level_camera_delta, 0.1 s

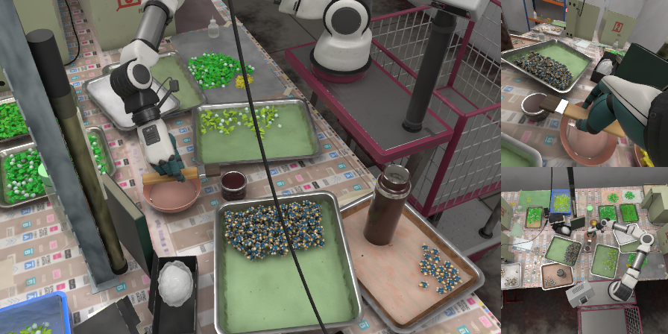R -163 800 781, 33 94 5, 16 0 -99, 13, tips 15 28 124, 16 67 125, 6 45 63, -10 42 56. Camera 887, 0 71 71, 100 0 0

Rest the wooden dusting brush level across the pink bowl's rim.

R478517495500501500487t501517495i502485496m500500500r500500500
